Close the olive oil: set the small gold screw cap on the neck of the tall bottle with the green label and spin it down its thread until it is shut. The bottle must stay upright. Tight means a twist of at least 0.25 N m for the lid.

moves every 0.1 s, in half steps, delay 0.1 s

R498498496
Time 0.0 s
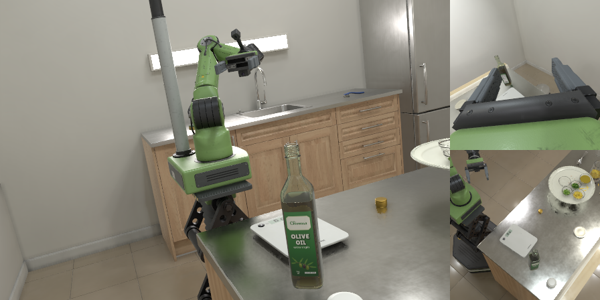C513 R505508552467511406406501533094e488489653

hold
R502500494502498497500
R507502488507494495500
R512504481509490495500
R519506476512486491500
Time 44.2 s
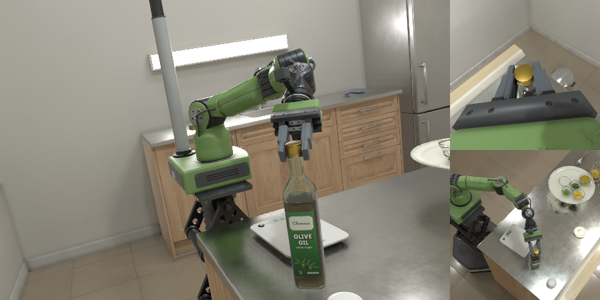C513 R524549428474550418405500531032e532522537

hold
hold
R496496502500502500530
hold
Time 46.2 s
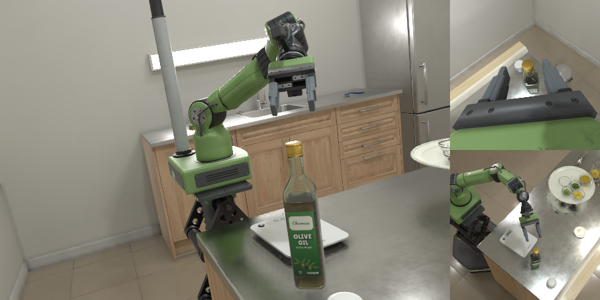C513 R528530443480555419403500524062e536507549

hold
hold
hold
R497498500
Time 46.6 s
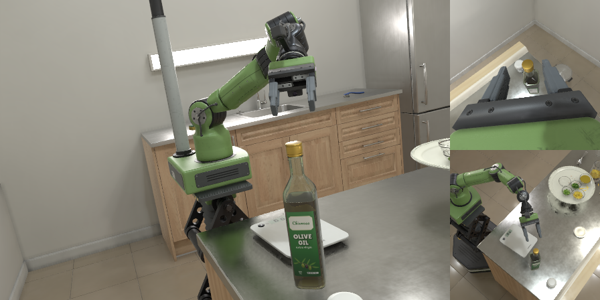C513 R528530443480555419403500525062e536507550

hold
hold
hold
hold
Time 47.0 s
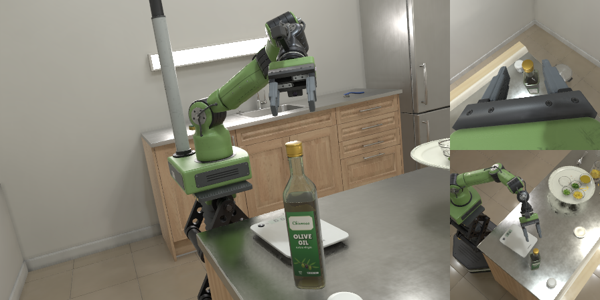C513 R528530442480555419403500525062e535507549

done
